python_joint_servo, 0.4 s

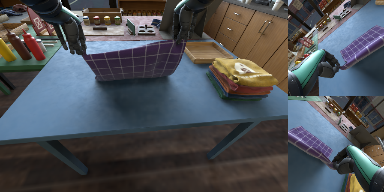R joints 110 46 -68 97 70 -89 42, 611 -169 223, 0 0 -100, 100 9 0, 0, tips 14 43 122, 21 53 126, 4 53 125, -13 47 122, -28 49 110. L joints 108 44 -69 101 65 -92 55, 601 150 194, -1 0 -100, -100 -5 1, 0, tips 15 -46 121, 22 -57 125, 4 -53 123, -12 -52 122, -28 -53 109. Torso joints 140. Base. Head -6 30. Camera 206 -9 377, 70 -9 -71, -10 -99 3
right.servo_j([1.928, 0.802, -1.182, 1.692, 1.225, -1.546, 0.741])
right.gripper.move(0.000)
right.move_thumb(0.014, 0.043, 0.122)
right.move_index(0.021, 0.053, 0.126)
right.move_middle(0.004, 0.053, 0.125)
right.move_ring(-0.013, 0.047, 0.122)
right.move_little(-0.028, 0.049, 0.110)
left.servo_j([1.886, 0.770, -1.207, 1.763, 1.137, -1.600, 0.953])
left.gripper.move(0.000)
left.move_thumb(0.015, -0.046, 0.121)
left.move_index(0.022, -0.057, 0.125)
left.move_middle(0.004, -0.053, 0.123)
left.move_ring(-0.012, -0.052, 0.122)
left.move_little(-0.028, -0.053, 0.109)
torso.move(0.140)
base.move(0.000, 0.000, 0.000)
head.move(-0.105, 0.521)

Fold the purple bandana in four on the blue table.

right.servo_j([1.930, 0.785, -1.186, 1.657, 1.219, -1.536, 0.725])
right.move_thumb(0.016, 0.054, 0.118)
right.move_index(0.020, 0.043, 0.121)
right.move_middle(0.004, 0.049, 0.123)
left.servo_j([1.894, 0.755, -1.218, 1.729, 1.135, -1.586, 0.938])
left.gripper.move(0.001)
left.move_thumb(0.017, -0.055, 0.118)
left.move_index(0.020, -0.048, 0.122)
base.move(-0.008, 0.000, 0.000)
